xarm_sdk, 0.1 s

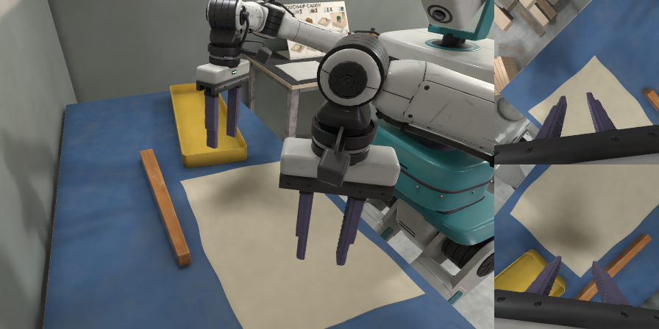R 521 -154 144, 8 3 -100, 80 59 8, 66. L 502 229 147, 0 0 -100, 84 -55 0, 44. Base. Camera 726 496 507, -32 -78 -54, -93 38 0
right.set_servo_cartesian([520.6, -154.3, 144.1, 175.2, 1.3, 126.0])
right.set_gripper_position(438)
left.set_servo_cartesian([502.0, 228.9, 147.0, 180.0, 0.2, 56.8])
left.set_gripper_position(290)
base.move(0.0, 0.0, 0.0)

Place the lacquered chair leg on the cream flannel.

right.set_servo_cartesian([563.2, -160.3, 122.7, 173.8, 1.4, 113.5])
right.set_gripper_position(435)
left.set_servo_cartesian([522.4, 246.6, 143.0, 180.0, 0.2, 69.3])
base.move(-0.2, -0.1, 0.0)
